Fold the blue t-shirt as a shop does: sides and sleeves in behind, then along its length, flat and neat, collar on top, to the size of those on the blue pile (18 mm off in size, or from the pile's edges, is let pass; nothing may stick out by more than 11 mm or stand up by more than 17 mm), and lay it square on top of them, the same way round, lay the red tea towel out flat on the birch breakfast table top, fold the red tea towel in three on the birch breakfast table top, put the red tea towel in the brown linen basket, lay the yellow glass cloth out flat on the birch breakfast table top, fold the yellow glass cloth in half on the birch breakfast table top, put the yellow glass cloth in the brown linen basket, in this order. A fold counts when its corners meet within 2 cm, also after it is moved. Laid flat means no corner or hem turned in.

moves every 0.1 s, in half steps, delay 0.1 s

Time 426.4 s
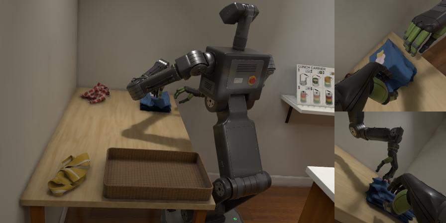C523 R542665700430571492430429492030t515525624i521569626m504569625r487570622l472571610e664624708 L512661685499598480508480402037t515479625i521428626m504427626r488427622l472425610e482626603

L515524490
L507518495
L504518497
L502518498
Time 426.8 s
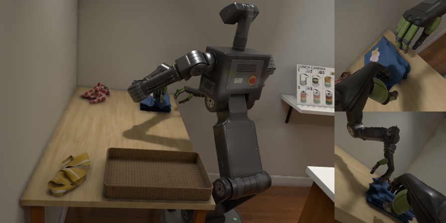C523 R542665700430571492430429492030t515525624i521569626m504569625r487570622l472571610e664624708 L516666682498598479508479403037t515479625i521428626m504427626r488427622l472425610e483628602

L502516500
L502512498
L504506499
L506502499
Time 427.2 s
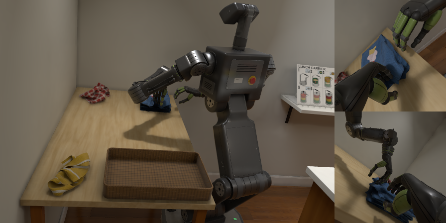C523 R542665700430571492430429492030t515525624i521569626m504569625r487570622l472571610e664624708 L516670682498598479508479403037t515479625i521428626m504427626r488427622l472425610e484629601

L508500501
L510498501
L512496500
L514496500
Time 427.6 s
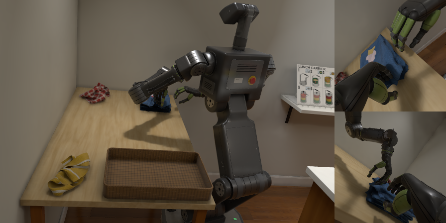C523 R542665700430571492430429492030t515525624i521569626m504569625r487570622l472571610e664624708 L517670682498598479508479403037t515479625i521428626m504427626r488427622l472425610e485630601

L514498500
L512498500
L510498501
L510498501
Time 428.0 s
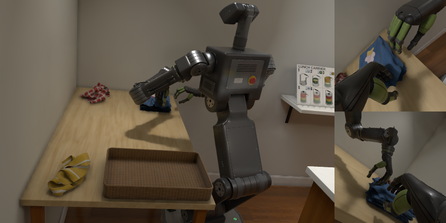C523 R542665700430571492430429492030t515525624i521569626m504569625r487570622l472571610e664624708 L519670682498598479508479403037t515479625i521428626m504427626r488427622l472425610e486631603

hold
hold
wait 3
L500500498
L500502498
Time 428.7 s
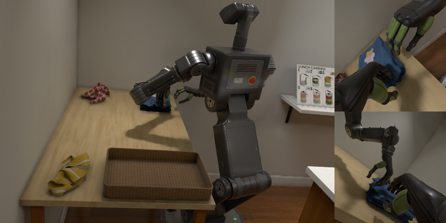C523 R542665700430571492430429492030t515525624i521569626m504569625r487570622l472571610e664624708 L521670683498598479508479403037t515479625i521428626m504427626r488427622l472425610e486632603

L502502500
L506500499
L508498501
L510498501
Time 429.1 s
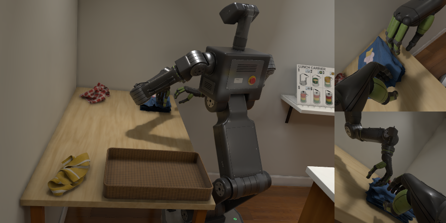C523 R542665700430571492430429492030t515525624i521569626m504569625r487570622l472571610e664624708 L521671683498598479508479403037t515479625i521428626m504427626r488427622l472425610e486632603

L510498501
L510498501
L510498501
L510498501
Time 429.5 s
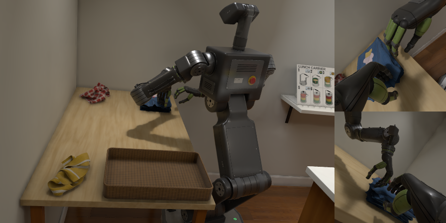C523 R542665700430571492430429492030t515525624i521569626m504569625r487570622l472571610e664624708 L523671683498598479508479403037t515479625i521428626m504427626r488427622l472425610e487633604

L508498501
L508498501
hold
hold
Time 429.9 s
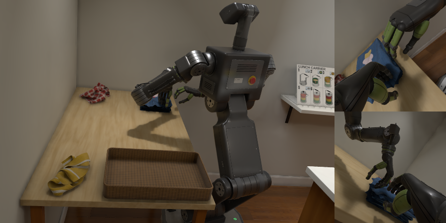C523 R542665700430571492430429492030t515525624i521569626m504569625r487570622l472571610e664624708 L524671683498598479508479403037t515479625i521428626m504427626r488427622l472425610e488633605

hold
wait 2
L501480496
L499460494
L491440495502498502500
